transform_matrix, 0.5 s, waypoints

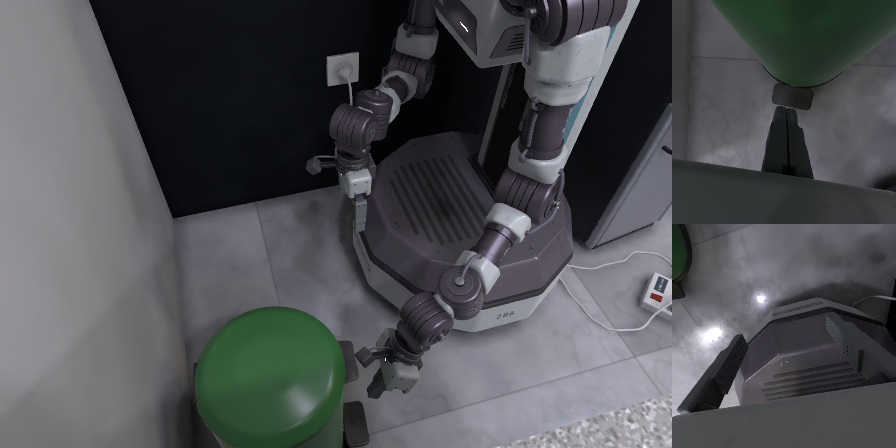R 307 29 320, 0 0 -100, 0 -100 0, 104. L 375 394 178, 45 13 -88, -14 -97 -22, 0. Camera 538 751 1157, -17 -62 -76, -96 27 -1
right matrix: 1.000 -0.001 -0.001 0.307 -0.001 -1.000 -0.003 0.029 -0.001 0.003 -1.000 0.320; gripper: 0.104
left matrix: 0.883 -0.142 0.448 0.375 -0.223 -0.966 0.134 0.394 0.413 -0.218 -0.884 0.178; gripper: 0.000

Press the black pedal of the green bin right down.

right matrix: 1.000 -0.001 -0.001 0.307 -0.001 -1.000 -0.001 0.029 -0.001 0.001 -1.000 0.270
left matrix: 0.883 -0.142 0.447 0.376 -0.223 -0.966 0.133 0.394 0.413 -0.218 -0.884 0.130
